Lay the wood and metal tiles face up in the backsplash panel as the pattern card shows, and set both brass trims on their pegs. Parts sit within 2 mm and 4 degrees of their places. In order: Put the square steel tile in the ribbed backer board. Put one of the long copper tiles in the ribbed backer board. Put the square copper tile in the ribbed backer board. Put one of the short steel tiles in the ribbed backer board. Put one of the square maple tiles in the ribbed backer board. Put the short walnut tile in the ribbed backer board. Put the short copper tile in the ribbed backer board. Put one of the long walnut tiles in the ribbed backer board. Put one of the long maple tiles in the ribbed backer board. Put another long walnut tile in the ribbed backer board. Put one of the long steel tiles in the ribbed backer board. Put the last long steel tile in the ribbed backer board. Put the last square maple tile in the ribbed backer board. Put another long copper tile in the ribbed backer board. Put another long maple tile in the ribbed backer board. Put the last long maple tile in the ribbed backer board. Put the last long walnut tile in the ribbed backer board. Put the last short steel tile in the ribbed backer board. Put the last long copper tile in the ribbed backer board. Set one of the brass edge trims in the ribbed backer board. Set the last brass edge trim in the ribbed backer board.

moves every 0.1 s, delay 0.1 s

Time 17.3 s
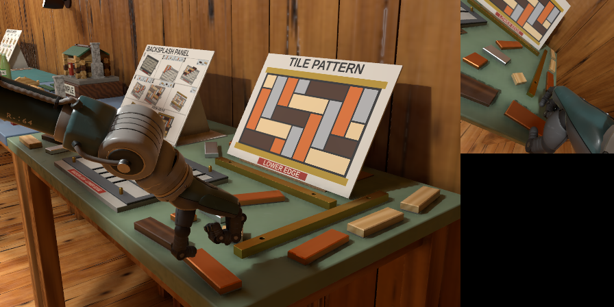C517 R493589407503600501584497555028t517517607i516577607m506544574r490540566l478539559e397509387

hold
hold
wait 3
R498497502
hold
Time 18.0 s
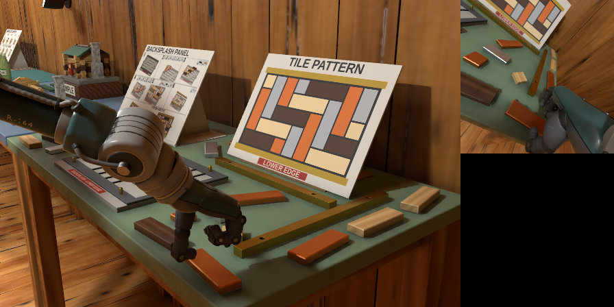C517 R493589407503600501584498555028t517517607i516577607m506544574r490540566l478539559e397510387

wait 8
R498499500
hold
hold
hold
R498505502
R498511502
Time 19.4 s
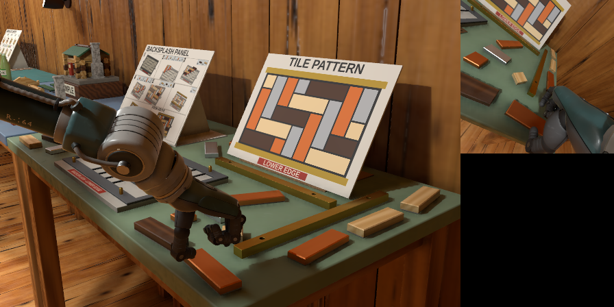C517 R493589407503600501584497555028t517517607i516577607m506544574r490540566l478539559e397510387

R498515502
R498514501
R498511501
R498507501
